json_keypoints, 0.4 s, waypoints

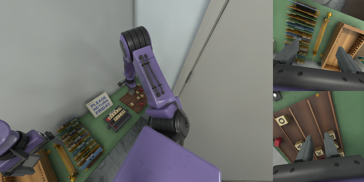R 421 -500 56, 0 1 -100, 95 -30 0, 30. L 420 59 212, 0 0 -100, 0 100 0, 94. Base. Head -58 46. Camera 93 -68 632, 37 -59 -72, -85 -53 0
{"right": {"points": [420.8, -501.1, 176.0, 397.2, -493.0, 56.0, 444.7, -507.8, 55.9]}, "left": {"points": [419.6, 59.0, 332.2, 419.7, 115.9, 212.2, 419.7, 1.9, 212.3]}, "base": [0.0, 0.0, 0.000], "head": [-1.011, 0.802]}

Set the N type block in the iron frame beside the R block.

{"right": {"points": [439.2, -647.0, 169.5, 416.8, -637.2, 49.4, 462.7, -656.6, 49.6]}, "left": {"points": [419.7, 58.9, 332.1, 419.8, 116.0, 212.2, 419.8, 2.0, 212.1]}, "base": [0.1, 0.0, 0.000]}
